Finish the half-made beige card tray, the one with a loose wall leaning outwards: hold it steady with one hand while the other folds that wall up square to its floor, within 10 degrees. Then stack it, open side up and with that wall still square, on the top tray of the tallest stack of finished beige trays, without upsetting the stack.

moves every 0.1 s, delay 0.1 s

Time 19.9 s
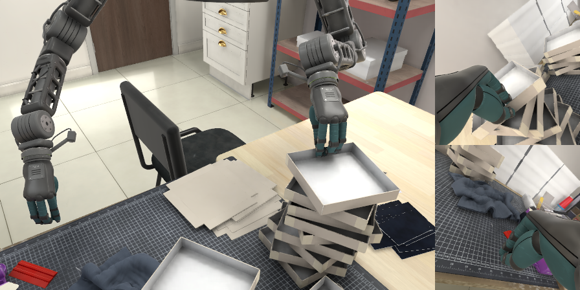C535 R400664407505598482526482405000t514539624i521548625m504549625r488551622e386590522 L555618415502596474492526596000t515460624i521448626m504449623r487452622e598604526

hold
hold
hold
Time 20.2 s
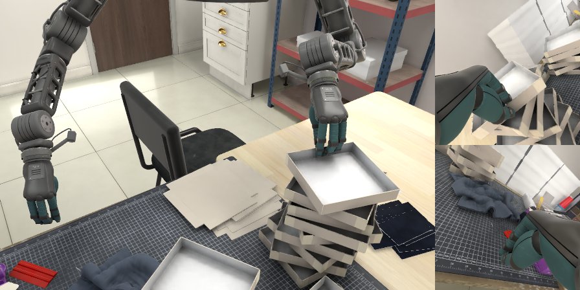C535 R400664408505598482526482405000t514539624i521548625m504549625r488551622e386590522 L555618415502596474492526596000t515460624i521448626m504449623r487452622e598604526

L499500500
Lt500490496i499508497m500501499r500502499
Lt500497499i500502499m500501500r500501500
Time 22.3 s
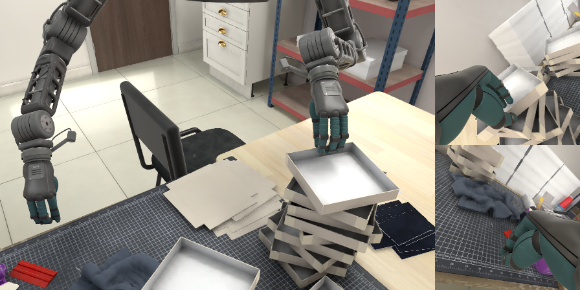C535 R400664408505598482526482405000t514539624i522548625m504549625r488551622e386590522 L554612416502596474492526596017t515469625i521437626m504437625r488436621e598604524

L499469515
L498475518
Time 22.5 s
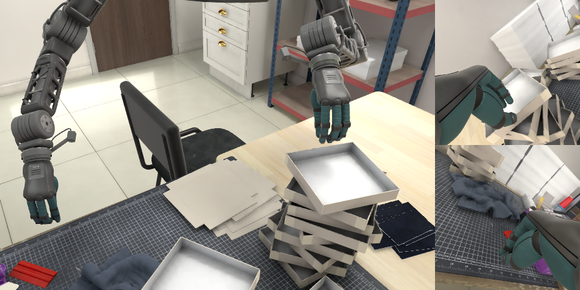C535 R400664407505598482526482405000t514539624i522548625m504549625r488551622e386590522 L554605418502596474492527596017t515469625i521437626m504437625r488436621e599603523

Ri500501500 L498482518
L499489516
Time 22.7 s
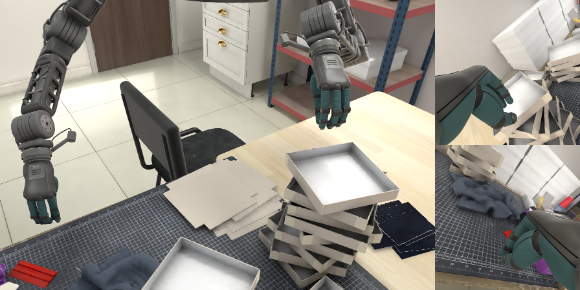C535 R400664407505598482526482405000t514539624i522548625m504549625r488551622e386590522 L554600422502596474492527596017t515469625i521437626m504437625r488436621e599603524

L500494512
L500498506
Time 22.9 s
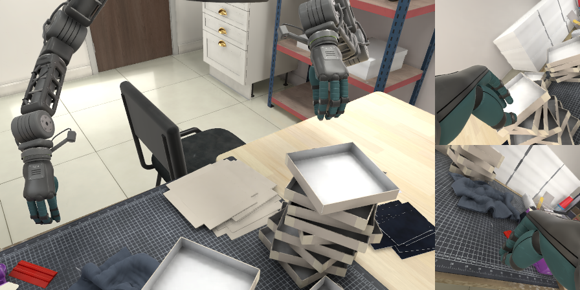C535 R400664408505598482526482405000t514539624i521548625m504549625r488551622e386590522 L554598425502596474492526596017t515469625i521437626m504437625r488436621e599603525

hold
hold
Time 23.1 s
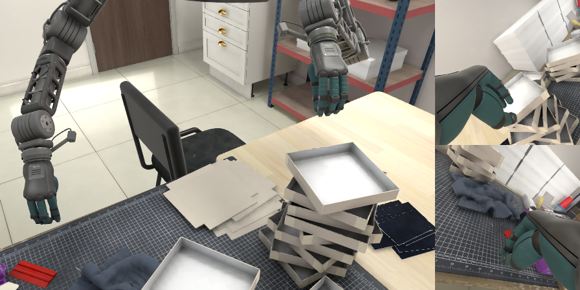C535 R400664408505598482526482405000t514539624i521548625m504549625r488551622e386590522 L554598426502596474492526596017t515469625i521437626m504437625r488436621e599603525

hold
hold
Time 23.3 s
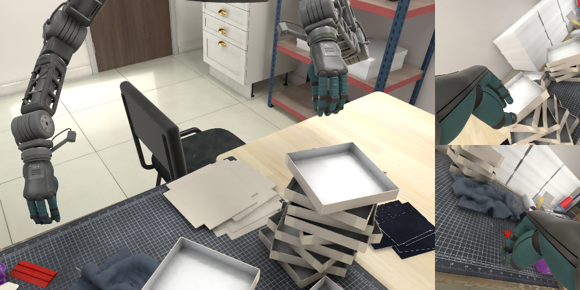C535 R400664407505598482526482405000t514539624i521548625m504549625r488551622e386590522 L554598426502596474492526596017t515469625i521437626m504437625r488436621e599603525

hold
hold
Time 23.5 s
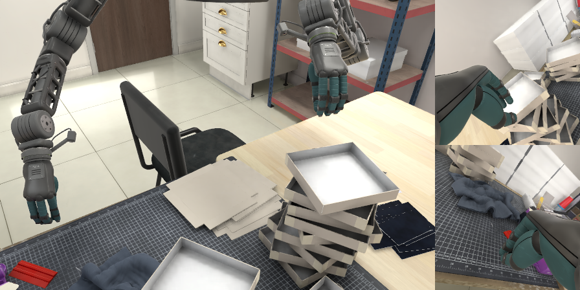C535 R400664408505598482526482405000t514539624i521548625m504549625r488551622e386590522 L554598426502596474492526596017t515469625i521437626m504437625r488436621e599603525

hold
hold
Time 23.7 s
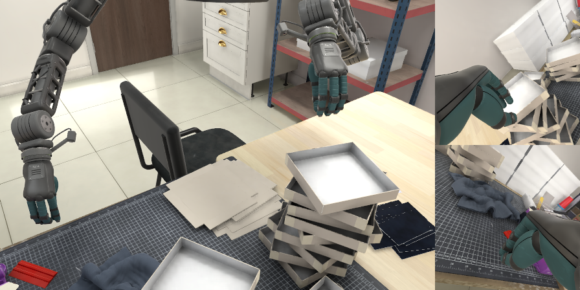C535 R400664408505598482526482405000t514539624i521548625m504549625r488551622e386590522 L554598426502596474492526596017t515469625i521437626m504437625r488436621e599603525

hold
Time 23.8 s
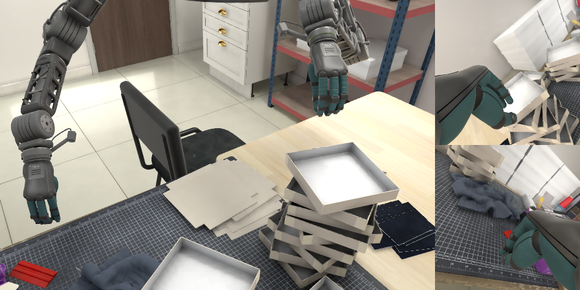C535 R400664408505598482526482405000t514539624i521548625m504549625r488551622e386590522 L554598426502596474492526596017t515469625i521437626m504437625r488436621e599603525

hold
Ri500502500
hold
hold
Ri501502500
done
